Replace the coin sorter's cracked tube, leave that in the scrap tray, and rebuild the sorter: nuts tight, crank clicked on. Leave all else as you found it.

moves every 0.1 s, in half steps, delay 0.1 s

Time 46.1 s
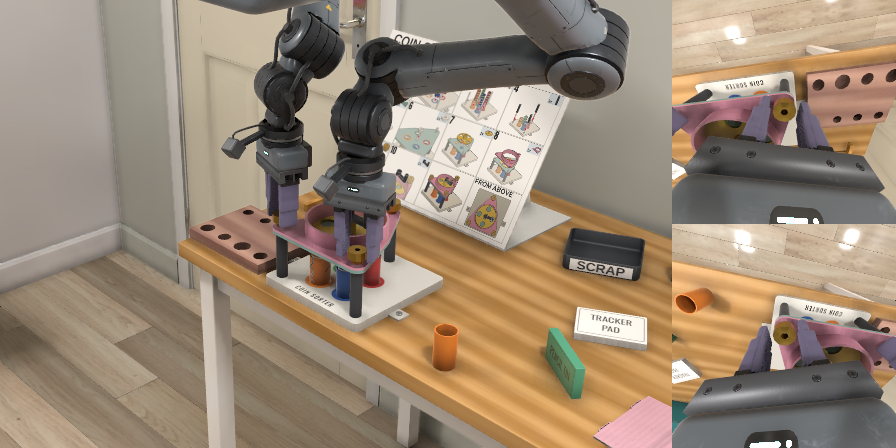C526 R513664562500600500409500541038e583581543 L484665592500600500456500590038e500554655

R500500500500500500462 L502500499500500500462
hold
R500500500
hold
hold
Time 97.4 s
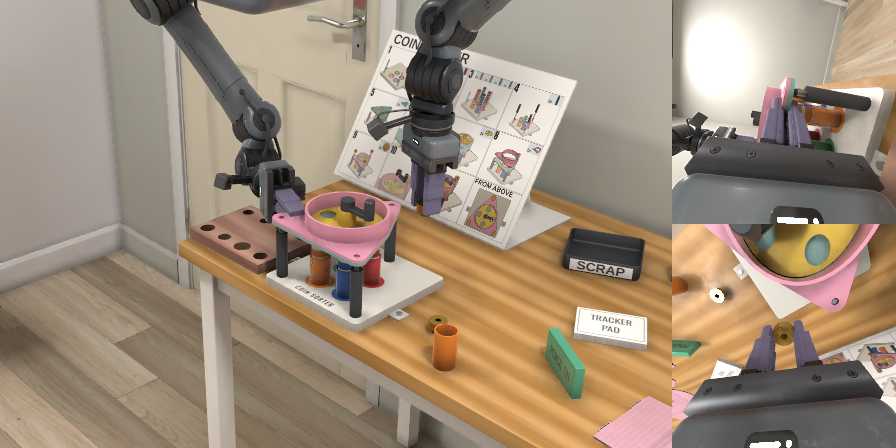C526 R545659587499600500469500595028e595539563 L490662594536502407499600501009e428587661

R546508443500534500500e546532404 L477470523
R544514448500534500500e536532407 L459480545
R538524452500534500500 L441490562
R528548465499534498500e508538448 L431496572
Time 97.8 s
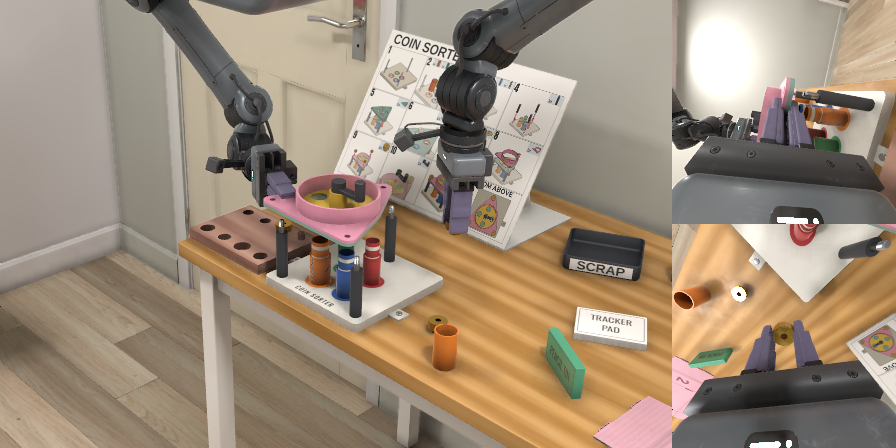C526 R554662576499600500492500600028e603545543 L483658601536501407499600501009e422581665

R517570481499534498500e496562455 L426498577
R508584492500532500500e486570471 L425500579
R503586497500528500500 L426498577
R501572502502522499500 L433498571
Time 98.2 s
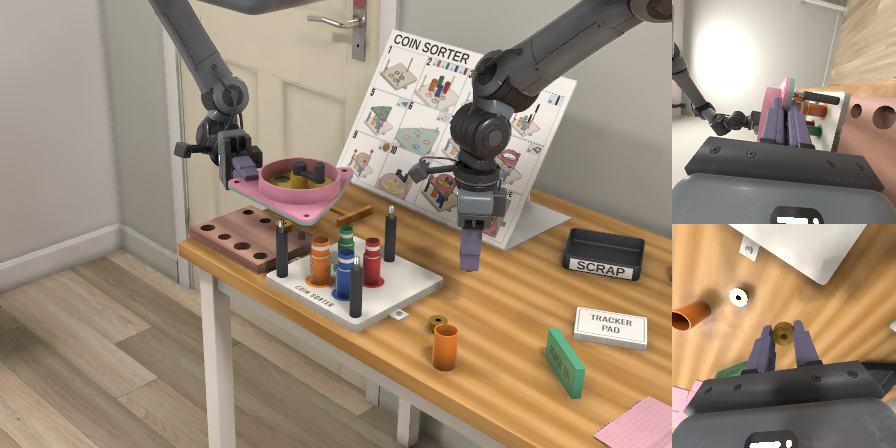C526 R557680572500600499520501598028e600559537 L465658620536501407499600501009e422575671

R499556502502516499500 L439498565
R500538500500510500500 L451498553
R500524500 L462498542
R502516499 L476500525
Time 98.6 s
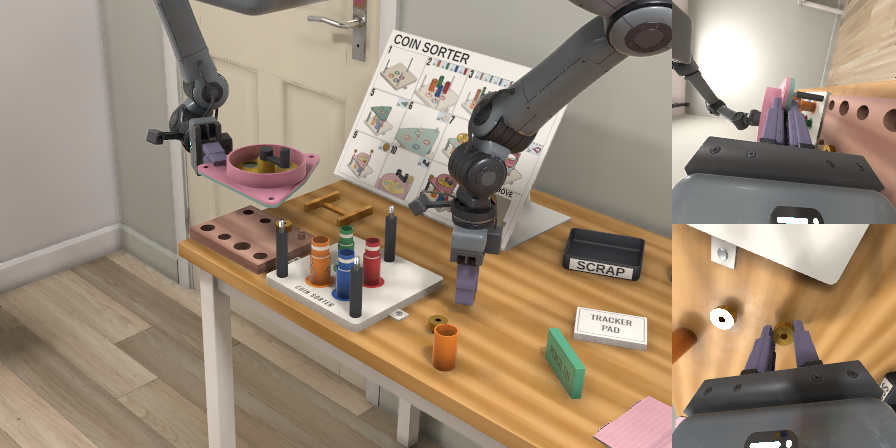C526 R557689572500600500528500596028e597565538 L454658631536501407499600501009e425572673

R500512500500500500510 L485500515
R500506500 L493498506
hold
hold
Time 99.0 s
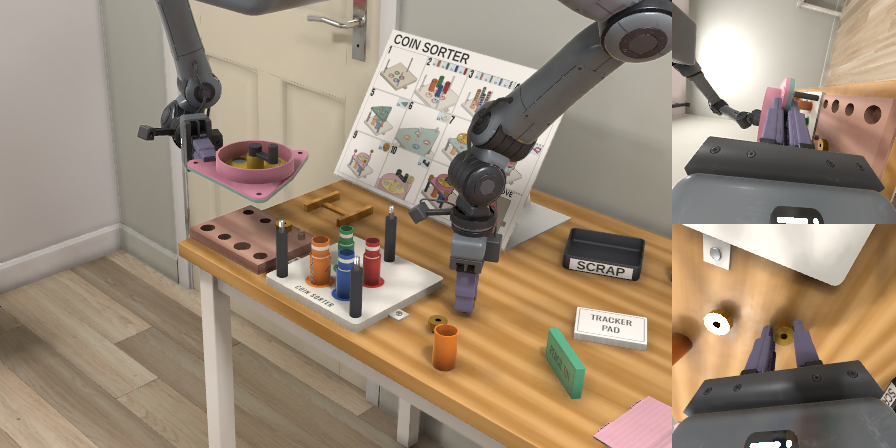C526 R557691572500600500528500596032e596566538 L451658634536502407499600501009e426572673

hold
R500500500 L500498500
hold
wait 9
R500490500
